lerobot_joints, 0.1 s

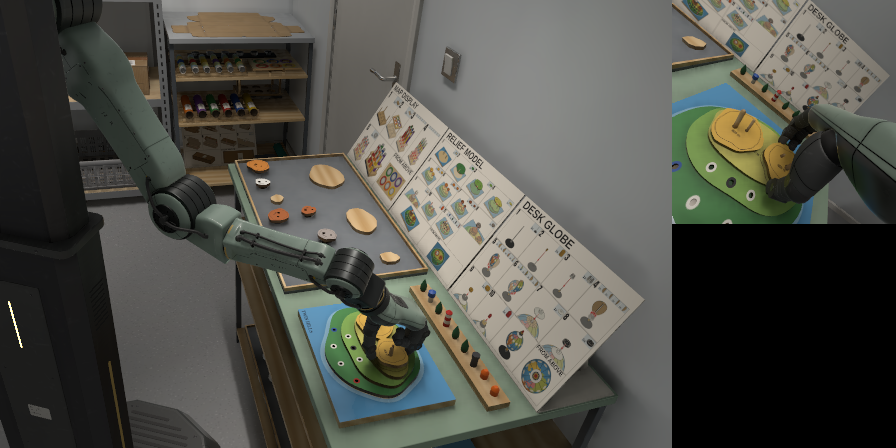R joints 102 30 63 28 -69 -51, 42 -654 72, 0 0 -100, 56 -83 0, 60, tips 19 16 149, 31 95 150, 8 95 150, -13 51 67. Torso joints 740. Base. Camera -837 -657 904, 83 13 -54, 21 -97 8
{"j1.pos": 102.4, "j2.pos": 29.8, "j3.pos": 63.2, "j4.pos": 28.1, "j5.pos": -68.5, "j6.pos": -51.4, "grip.pos": 52, "thumb_x.pos": 19.0, "thumb_y.pos": 15.8, "thumb_z.pos": 148.8, "index_x.pos": 30.5, "index_y.pos": 94.6, "index_z.pos": 149.9, "middle_x.pos": 8.2, "middle_y.pos": 94.6, "middle_z.pos": 150.0, "ring_x.pos": -13.5, "ring_y.pos": 51.5, "ring_z.pos": 67.3, "t1.pos": 740.1, "forward.pos": 0.0, "left.pos": 0.0, "turn_left.pos": 0.0}

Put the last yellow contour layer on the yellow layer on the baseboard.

{"j1.pos": 102.4, "j2.pos": 29.8, "j3.pos": 63.0, "j4.pos": 28.2, "j5.pos": -68.2, "j6.pos": -51.5, "grip.pos": 39, "thumb_x.pos": 19.9, "thumb_y.pos": 35.0, "thumb_z.pos": 146.8, "index_x.pos": 29.8, "index_y.pos": 84.4, "index_z.pos": 148.8, "middle_x.pos": 8.6, "middle_y.pos": 85.6, "middle_z.pos": 148.4, "ring_x.pos": -13.4, "ring_y.pos": 50.6, "ring_z.pos": 67.8, "t1.pos": 740.1, "forward.pos": 0.0, "left.pos": 0.0, "turn_left.pos": 0.0}
